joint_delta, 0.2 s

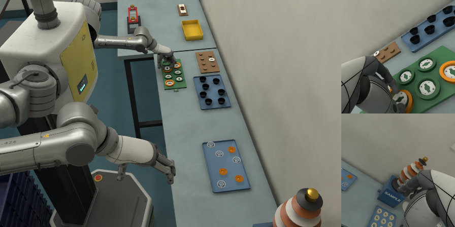R joints 78 122 -72 131 -82 47 -159, 418 -377 1241, 5 1 -100, 98 18 5, 104, tips 9 -10 133, 25 112 135, 7 113 135, -11 113 131. L joints -37 34 17 116 38 -45 10, 293 584 825, 7 -5 -100, -95 -29 -6, 11, tips 17 -32 122, 18 -70 124, 7 -48 70, -11 -45 62. Torso joints 835. Base. Camera 577 -823 1920, -14 69 -71, 99 16 -3

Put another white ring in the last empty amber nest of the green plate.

L502499498494499504497489t501494498i501505498m500500500r500501501 B500500500
